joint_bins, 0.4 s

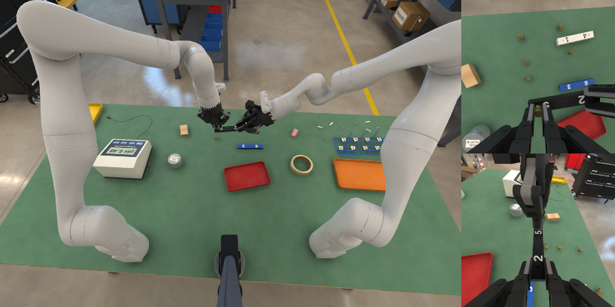R joints -28 51 -52 112 -30 21 113, 494 -58 145, 8 76 -65, 99 -1 10, 19. L joints 0 43 -54 94 41 54 126, 496 44 153, 11 -13 -99, -21 -97 10, 11. Camera -89 -1 814, 55 -1 -83, -2 -100 0

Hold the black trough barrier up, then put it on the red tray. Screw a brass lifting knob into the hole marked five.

128 128 128 128 128 128 128 0 118 141 103 127 150 142 146 62
